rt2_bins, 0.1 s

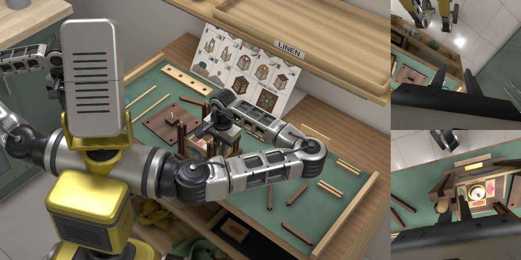R 339 -227 88, 0 0 -100, 42 91 0, 17. L 278 222 211, 0 0 -100, 10 100 0, 42. Base. Camera -637 -422 1235, 66 19 -73, 27 -96 0

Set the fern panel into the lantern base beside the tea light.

0 128 128 128 128 128 128 208 128 128 128 128 128 128 158 128 128 128
